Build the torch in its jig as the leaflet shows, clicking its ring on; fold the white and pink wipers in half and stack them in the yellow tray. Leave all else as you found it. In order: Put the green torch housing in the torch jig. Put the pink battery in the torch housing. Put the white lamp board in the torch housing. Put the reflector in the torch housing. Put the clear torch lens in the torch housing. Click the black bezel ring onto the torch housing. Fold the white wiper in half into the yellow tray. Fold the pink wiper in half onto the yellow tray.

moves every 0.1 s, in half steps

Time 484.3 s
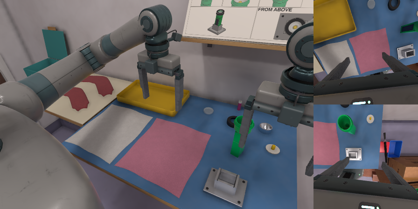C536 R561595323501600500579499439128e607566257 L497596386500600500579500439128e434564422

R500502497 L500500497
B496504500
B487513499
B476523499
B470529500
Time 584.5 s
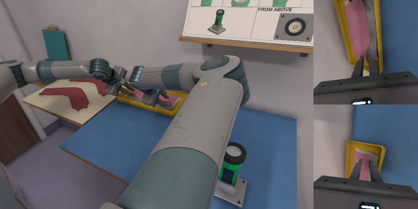C536 R501630439531578554461563433030e532553335 L458630463531578554462563432030e355572418

R494452484 L497450484500500500518
R486440470 L487438468
R479420459 L479420459
R477404456 L477404456
R477386456 L478386455
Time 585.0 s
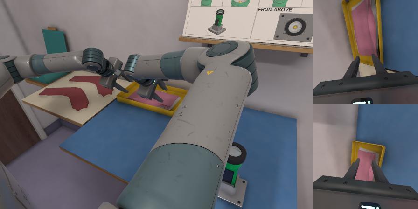C536 R499619435531578555461563433048e534543333 L456619459531578554462563432048e352567418

R480378457 L480378457
R481386461 L481386461
R483404467e479456500 L483404467e475458490
R490438477e474458502 L490436477
R496468487
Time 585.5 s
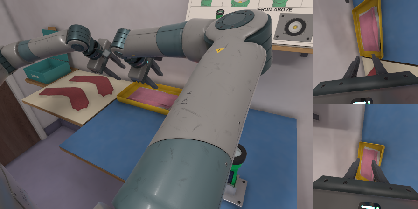C536 R494595427531578555461563433048e535530329 L451595451531578555462563432048e350558417

hold
hold
hold
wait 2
L500500494
hold
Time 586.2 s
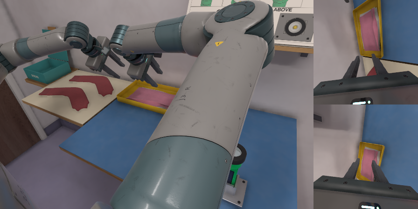C536 R494594427531578554461563432048e535528328 L451594451531578554462563432048e350557417

L500500494
hold
L502500496
hold
hold
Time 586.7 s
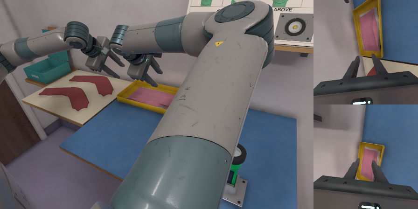C536 R494594427531578554461563432048e535528328 L451594451531578554462563432048e350557417

hold
hold
hold
hold
hold
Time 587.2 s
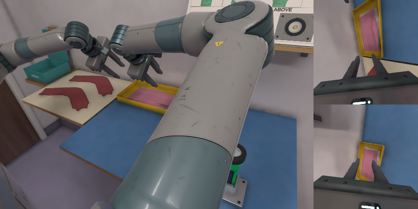C536 R494594427531578554461563432048e535528328 L451594451531578554462563432048e350557417

done
